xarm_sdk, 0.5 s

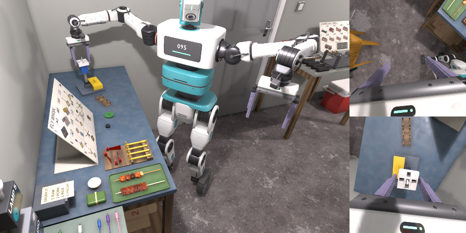R 155 -699 204, 0 0 -100, 88 -48 0, 77. L 351 472 325, 0 0 -100, 0 -100 0, 128. Base. Camera 1170 453 871, -72 -33 -60, -45 89 5
right.set_servo_cartesian([155.3, -698.9, 204.3, -180.0, -0.2, 61.2])
right.set_gripper_position(509)
left.set_servo_cartesian([351.1, 472.1, 325.1, 180.0, 0.0, 0.1])
left.set_gripper_position(850)
base.move(0.0, 0.0, 0.0)

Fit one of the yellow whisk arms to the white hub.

right.set_servo_cartesian([158.5, -692.8, 255.7, -180.1, -0.2, 61.7])
right.set_gripper_position(244)
